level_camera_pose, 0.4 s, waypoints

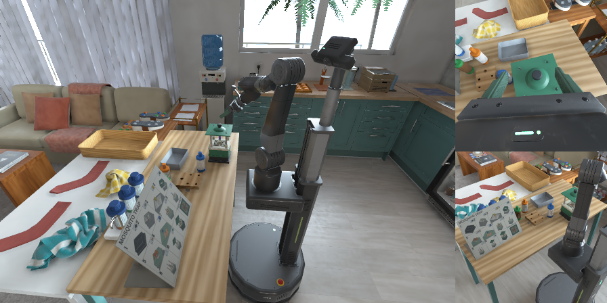R -19 531 1247, -73 65 21, 28 1 96, 90. Base. Camera 876, 0 55 84, 100 0 0
R495633562427565521528501596090 B500500500

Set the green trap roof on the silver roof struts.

done
